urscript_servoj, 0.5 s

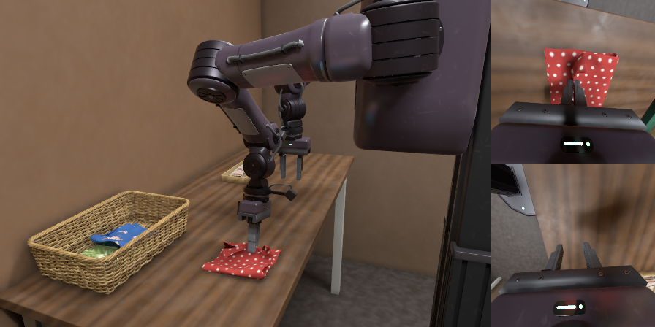R joints 102 68 -123 125 -69 -9 55, 349 -274 132, 0 0 -100, 100 -1 0, 39. L joints 85 -7 -125 84 -71 -1 3, 368 12 29, 0 27 -96, 0 96 27, 2. Torso joints 783. Base. Camera 66 754 489, 37 -88 -29, -92 -38 -3
servoj([1.7763, 1.1784, -2.1532, 2.1882, -1.1989, -0.1609, 0.9664]) # right
rq_move(164) # right
servoj([1.4801, -0.1300, -2.1874, 1.4665, -1.2365, -0.0196, 0.0475]) # left
rq_move(250) # left
set_torso([0.783])
set_base([0.000, 0.000, 0.0000])

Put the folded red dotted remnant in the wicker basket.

servoj([1.4969, 0.0151, -2.1721, 1.5948, -1.1181, -0.0858, 0.0132]) # left
rq_move(160) # left
set_base([0.000, 0.000, 0.0002])
